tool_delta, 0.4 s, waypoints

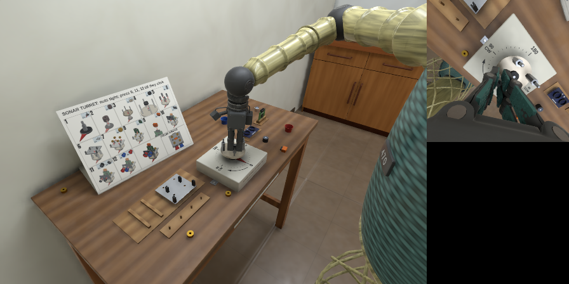R 75 516 683, 0 100 0, 14 0 99, 8. Base. Camera 648, 0 59 81, 100 0 0

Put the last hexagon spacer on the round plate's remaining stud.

R500500511500500500492 B500500500
